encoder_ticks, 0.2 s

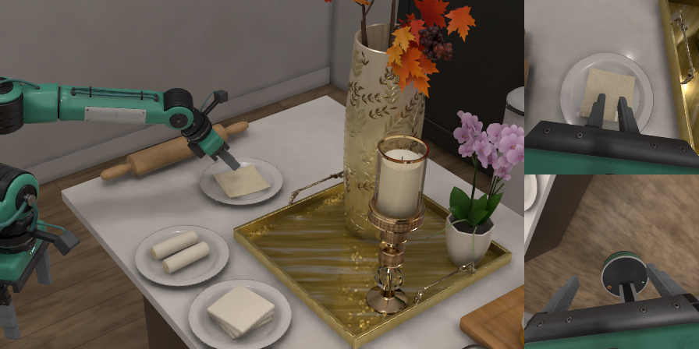R joints 107 8 -89 80 106 -96 73, 585 61 1185, 0 0 -100, 0 -100 0, 110. L joints 87 58 -99 40 87 -47 22, 742 787 987, 49 31 -81, 58 -81 4, 21. Torso joints 670. Camera 1093 -769 2033, -15 81 -56, 99 17 -1
3268,2139,1037,2953,3255,951,2874,110,3034,2713,925,2500,3040,1517,2296,21,670

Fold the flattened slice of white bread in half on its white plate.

3268,2139,1037,2952,3255,951,2873,110,2996,2729,953,2483,3076,1556,2247,21,670
